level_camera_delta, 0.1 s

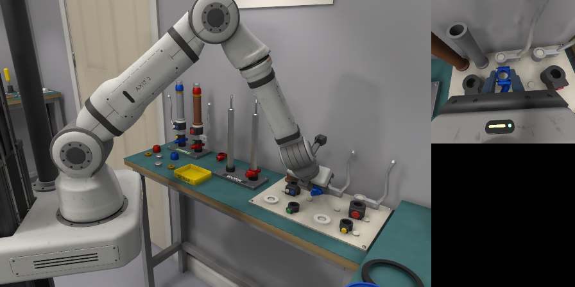R 306 453 845, 49 70 53, 73 0 -68, 30. Camera 499, 0 35 94, 100 0 0

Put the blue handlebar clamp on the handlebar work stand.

R470457509500494500491
